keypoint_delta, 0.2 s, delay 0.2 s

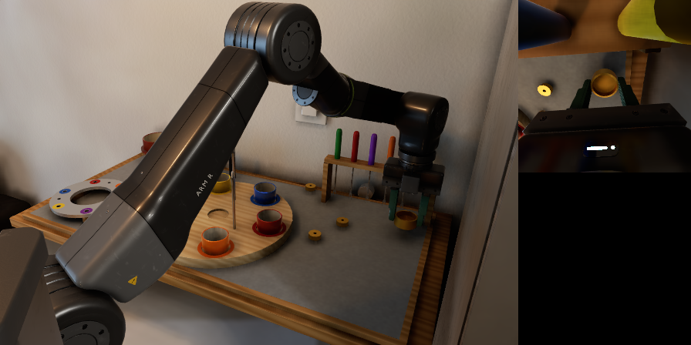R 307 453 747, 0 100 0, 90 0 -44, 45. Base. Camera 511, 0 42 91, 100 1 0

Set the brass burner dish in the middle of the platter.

R410475513504500495498499504 B500500500
